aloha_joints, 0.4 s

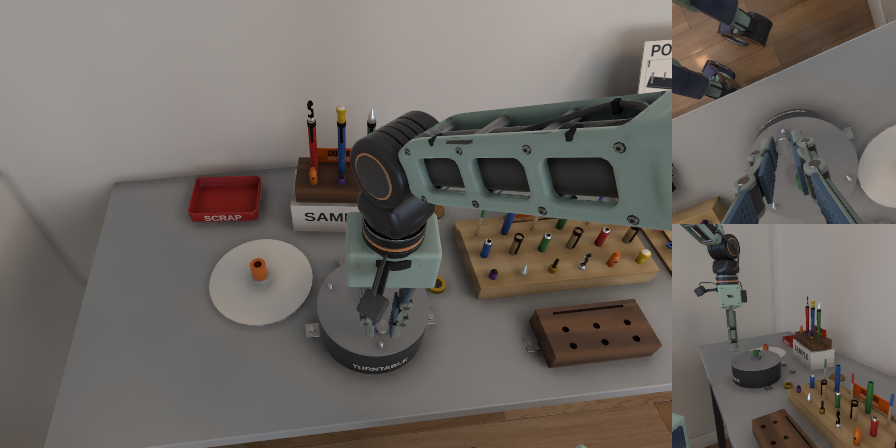R joints -2 -2 -9 125 0 56 -138, 361 -43 132, 0 0 -100, 75 66 0, 19. Torso joints 243. Base. Camera 183 225 695, 45 -47 -76, -73 -68 -2
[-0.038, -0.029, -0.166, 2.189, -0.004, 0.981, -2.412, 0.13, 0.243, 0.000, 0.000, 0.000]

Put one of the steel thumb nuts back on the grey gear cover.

[-0.035, -0.013, -0.169, 2.203, 0.002, 0.951, -2.420, 0.08, 0.243, 0.000, 0.000, 0.000]
